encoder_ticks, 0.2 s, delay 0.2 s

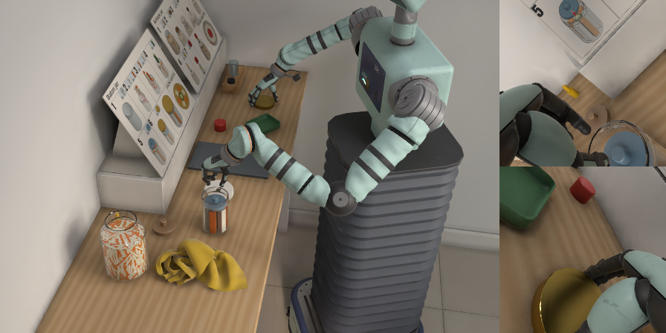R joints -31 64 2 92 98 -31 -29, 261 -539 11, 3 0 -100, 98 17 2, 81, tips 13 -10 103, 18 88 104, 3 88 105. L joints 41 22 -26 93 58 -96 49, 542 102 172, -2 -1 -100, -94 34 1, 14, tips 13 -21 105, 13 -58 106, 6 -36 62. Torso joints 375. Base. Camera 742 1570 1383, -16 -77 -61, -98 19 2
1695,2772,2066,3100,3165,1694,1717,81,13,-10,103,18,88,104,3,88,105,2516,2303,1748,3101,2712,953,2610,14,13,-21,105,13,-58,106,6,-36,62,375,0,0,2048

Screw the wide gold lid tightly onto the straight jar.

1696,2771,2066,3099,3166,1693,1715,71,13,-6,105,18,88,105,3,86,106,2517,2303,1747,3101,2712,953,2610,14,13,-21,105,13,-57,106,6,-36,62,375,0,0,2048
